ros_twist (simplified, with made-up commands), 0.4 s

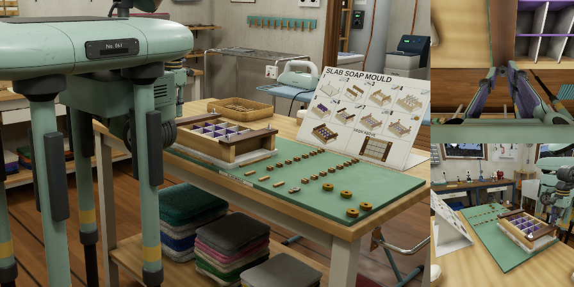R 504 212 976, 0 0 -100, -10 -100 0, 21. Base. Camera -531 -917 1354, 71 64 -31, 67 -74 1

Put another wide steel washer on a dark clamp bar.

twist: {linear: {x: 0.000, y: 0.000, z: -0.010}, angular: {x: 0.00, y: 0.00, z: 0.00}}
gripper: {position: 0.011}
cmd_vel: {linear: {x: 0.000, y: 0.000}, angular: {z: 0.000}}
